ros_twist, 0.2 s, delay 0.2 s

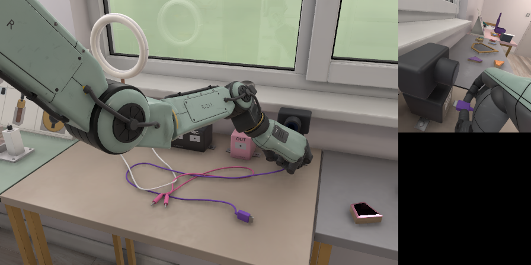R 684 398 34, 23 35 -91, 81 -58 -2, 5, tips 22 39 128, 24 72 131, 8 54 75, -14 52 67. Base. Camera 313 -322 514, 17 88 -44, 98 -19 -1

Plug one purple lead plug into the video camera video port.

twist: {linear: {x: 0.006, y: 0.010, z: 0.006}, angular: {x: -0.01, y: -0.04, z: 0.04}}
gripper: {position: 0.000}
thumb: {thumb_x: 0.000, thumb_y: 0.000, thumb_z: 0.000}
index: {index_x: 0.000, index_y: 0.000, index_z: 0.000}
middle: {middle_x: 0.000, middle_y: -0.001, middle_z: 0.005}
ring: {ring_x: 0.000, ring_y: 0.000, ring_z: 0.000}
cmd_vel: {linear: {x: 0.000, y: 0.000}, angular: {z: 0.00}}
